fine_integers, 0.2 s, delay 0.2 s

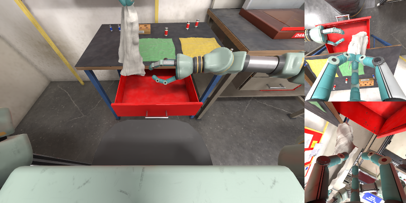R 453 -23 902, 16 95 -26, -99 16 0, 37, tips 0 -27 146, 22 13 146, -23 13 146. L 490 51 1111, 0 0 -100, -38 93 0, 1, tips 0 8 144, 8 -2 143, -8 -5 144. Base. Head 0 55. Camera 97 -18 1189, 57 1 -82, 0 -100 -2
45312,-2332,90213,-12594,14857,9675,3695,0,-2700,14608,2237,1350,14629,-2276,1318,14625,49036,5100,111122,6055,-30799,-31,137,0,822,14408,794,-174,14319,-814,-529,14442,0,0,0,-16,9609

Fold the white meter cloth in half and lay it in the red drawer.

45700,1030,90159,-12460,14720,9659,3807,0,-2741,14617,2294,1398,14647,-2325,1358,14641,49025,5092,111135,6059,-30799,-30,0,0,-191,13835,-508,365,13500,570,372,13450,1,1,-3,-13,9608
